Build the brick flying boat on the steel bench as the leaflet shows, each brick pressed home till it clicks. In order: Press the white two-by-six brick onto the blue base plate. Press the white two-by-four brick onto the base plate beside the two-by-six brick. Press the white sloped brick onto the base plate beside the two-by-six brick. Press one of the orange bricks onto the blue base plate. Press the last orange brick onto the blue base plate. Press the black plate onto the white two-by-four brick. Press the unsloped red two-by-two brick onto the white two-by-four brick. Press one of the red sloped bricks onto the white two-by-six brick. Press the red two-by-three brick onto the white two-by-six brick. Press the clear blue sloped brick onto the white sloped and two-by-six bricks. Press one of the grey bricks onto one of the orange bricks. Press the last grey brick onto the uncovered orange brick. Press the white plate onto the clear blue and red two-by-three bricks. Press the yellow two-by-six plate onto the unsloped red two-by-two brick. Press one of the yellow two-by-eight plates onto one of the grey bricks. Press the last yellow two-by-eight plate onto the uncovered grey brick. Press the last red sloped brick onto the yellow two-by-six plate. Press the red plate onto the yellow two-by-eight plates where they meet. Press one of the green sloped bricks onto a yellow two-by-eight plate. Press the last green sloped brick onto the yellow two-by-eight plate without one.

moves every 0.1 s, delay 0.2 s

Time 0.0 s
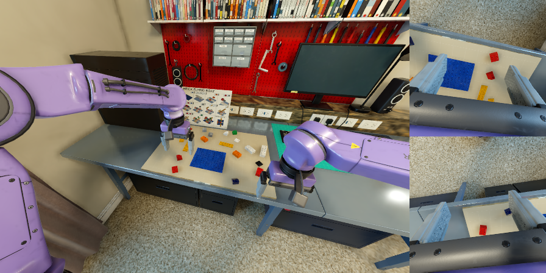C537 R554604307500600500402500522094e614538248 L474600355500600500402500522094e435518285 E512538

hold
L499501498
L498505492498500500500e492502502
L496512482495499501500e480505504
L494518470493499501500e466510507
L493522460493500502500e454515508
L493521454494500501500e445521507
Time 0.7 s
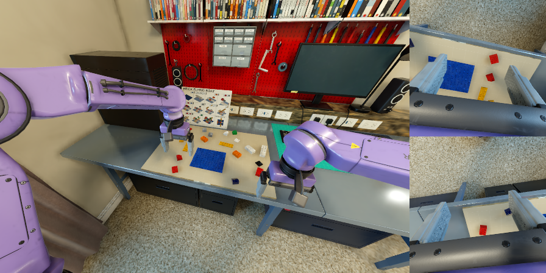C537 R554604307500600500402500522094e613538248 L473601353500600498402500521094e433518286 E512538

L494517454498501501500e441526506
L495511459502501500500e441530504
L497505467505501499500e447531501
L498501476507500498500e457528499
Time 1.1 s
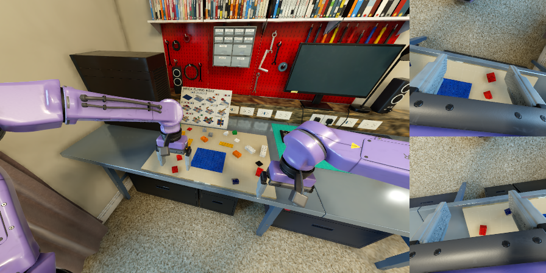C537 R555604307500600500402500522094e614538248 L471608339498600492402500521094e417523288 E512538

L499499485506500498500e469522498
L499499492504500499500e482513499
hold
hold
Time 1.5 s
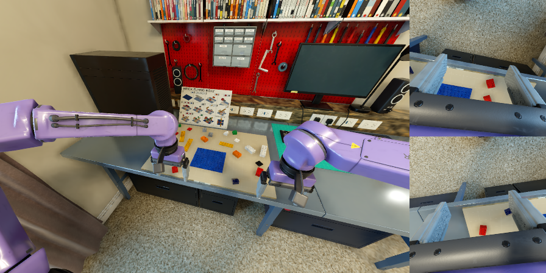C537 R555604307500600500402500522094e614538248 L470609330500600498402500522094e402532288 E512538

L500500499500500500500
hold
hold
R500499500 L500499500
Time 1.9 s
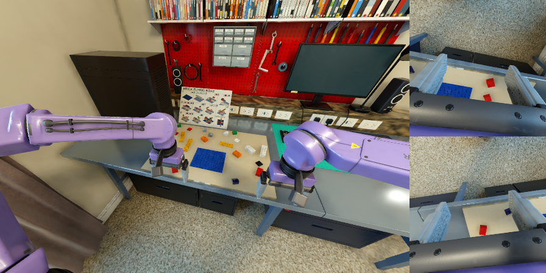C537 R554604307500600500402500522094e613538248 L470609329500600500402500522094e400534288 E512538

R500494500e500495500 L500495500e500495500
R500486500e500486500 L500486500e500487500
R500476500e500478499 L500476500e500478500
R500469499e499472499 L500468500e500472498
R500468499e500471499 L500468500e500471499
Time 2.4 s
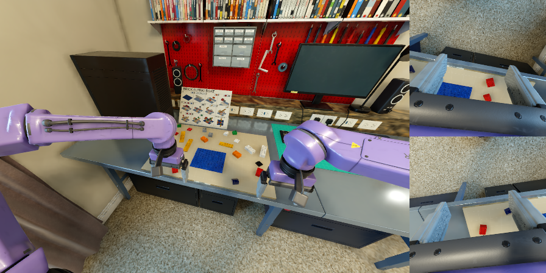C537 R555603307500600500402500522094e613538248 L470609329500600500402500522094e400534288 E512538

R500469500e500471499 L500469500e500471499
R500471500e500472500 L500471500e500471500
R500473501e500472501 L500474500e500472500
R500479500e501474502 L500479500e500474502
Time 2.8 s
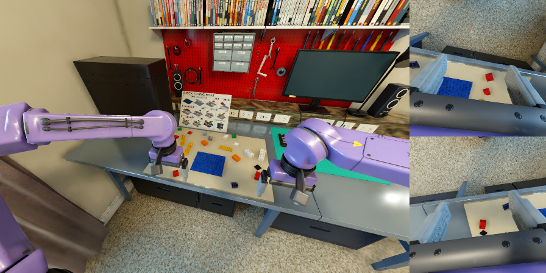C537 R555602307500600500402500522094e613537248 L470607330500600500402500522094e400534288 E512538

hold
hold
hold
hold
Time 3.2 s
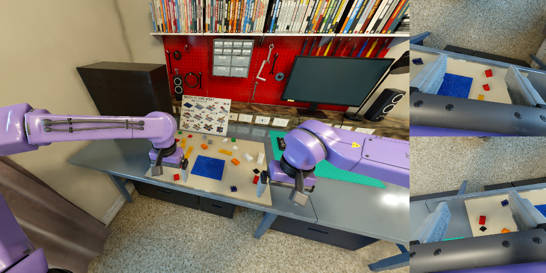C537 R555604307500600500402500522094e614538248 L470609329500600500402500522094e400534288 E512538

hold
hold
hold
B500500506
B500500520
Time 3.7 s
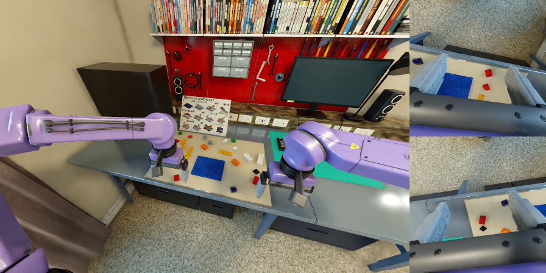C537 R555604307500600500402500522094e614538248 L470609329500600500402500522094e400534288 E512538

B500500539
R498500501 L498500500 B500500555
R496499501 B500500564
L497500499 B500500566
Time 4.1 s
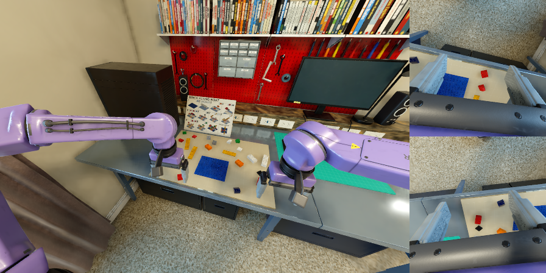C537 R554604307500600500402500522094e613538249 L470609329500600500402500522094e399534288 E512538

B500500562
B500500552
R502500499 B500500536
L502500500 B500500517
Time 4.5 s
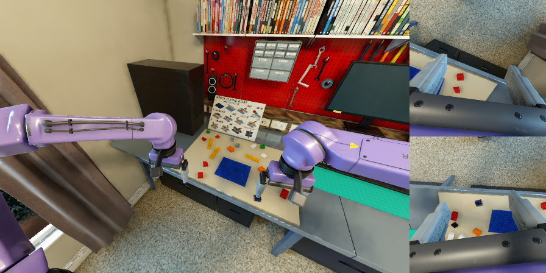C537 R554604307500600500402500522094e614538248 L470609329500600500402500522094e400534287 E512538

B504500504
R503500499 L503500501 B512500499
B523500499
B533500499
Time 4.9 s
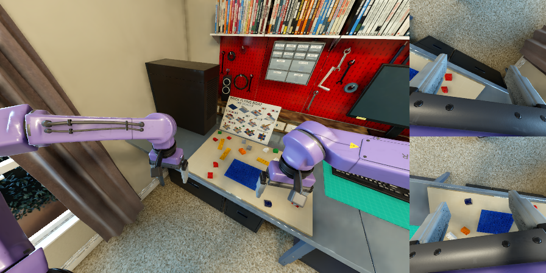C537 R554604307500600500402500522094e614538249 L470609329500600500402500522094e400534288 E512538

R500502505 B542500500
B550500500
B558500500
B563500500
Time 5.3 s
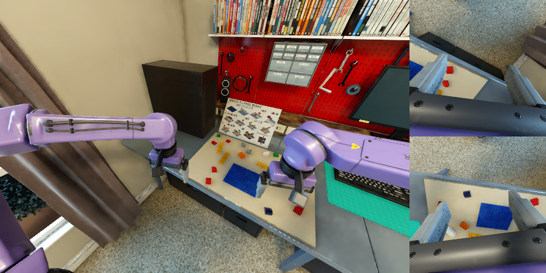C537 R555604307500600500402500522094e614538249 L470609330500600500402500522094e400534289 E512538

B567500500
B570500501
B571500501
B570500501
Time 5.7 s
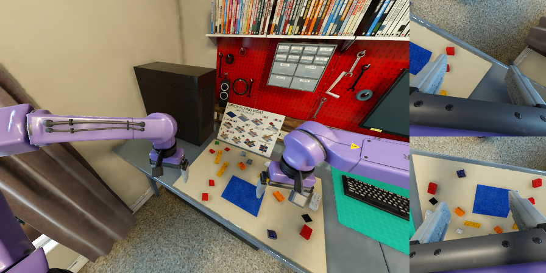C537 R554604307500600500402500522094e614538249 L470609330500600500402500522094e400534288 E512538

B568500500
B564500500
B559500500
B552500500
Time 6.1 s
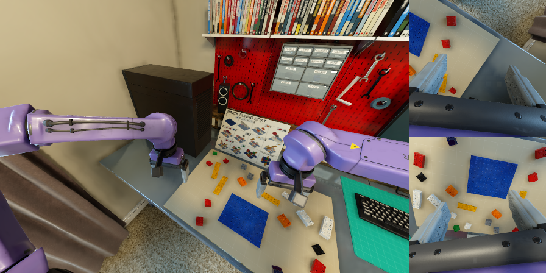C537 R554604307500600500402500522094e614538248 L470609329500600500402500522094e400534287 E512538

B544500500
B534500500
B524500500
L499498496 B514500500
